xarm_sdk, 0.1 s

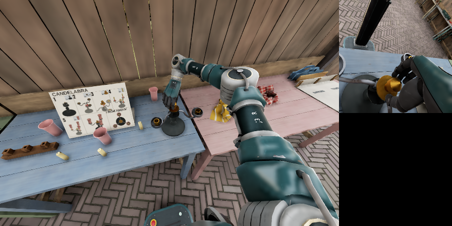R 591 -166 210, 1 1 -100, -79 61 0, 40, tips 15 20 124, 22 75 125, 4 75 125, -13 74 122, -28 76 109. Base. Camera 133 -23 660, 65 -17 -74, -25 -97 0
arm.set_servo_cartesian([591.0, -166.4, 209.9, 179.9, 1.0, -127.5])
arm.set_gripper_position(350)
arm.move_thumb(15.5, 20.3, 123.8)
arm.move_index(21.6, 74.8, 125.3)
arm.move_middle(3.8, 75.0, 124.8)
arm.move_ring(-12.8, 74.4, 122.0)
arm.move_little(-27.6, 75.9, 109.0)
base.move(0.0, 0.0, 0.0)

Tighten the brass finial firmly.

arm.set_servo_cartesian([590.9, -166.4, 210.8, 180.5, 0.4, -97.0])
arm.set_gripper_position(357)
arm.move_thumb(15.6, 20.0, 123.9)
arm.move_index(21.7, 74.7, 125.3)
arm.move_middle(4.1, 75.0, 124.8)
arm.move_ring(-12.8, 74.6, 122.0)
arm.move_little(-27.5, 76.0, 109.0)
base.move(0.1, 0.1, 0.0)
